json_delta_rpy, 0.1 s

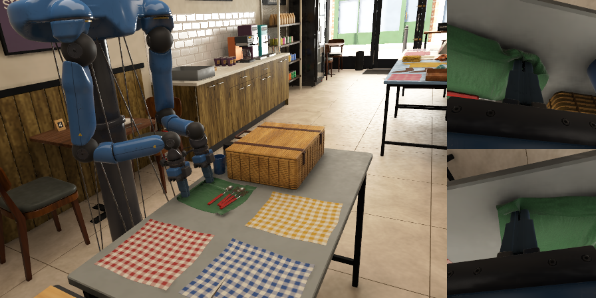R 333 -58 821, 17 0 -98, 0 100 0, 1. L 356 91 822, 21 1 -98, 0 100 1, 2. Base. Camera 1115 -1030 1451, -49 80 -34, 87 49 -7

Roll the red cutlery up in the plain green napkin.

{"right": {"grip": 0.26}, "left": {"grip": 0.25}}
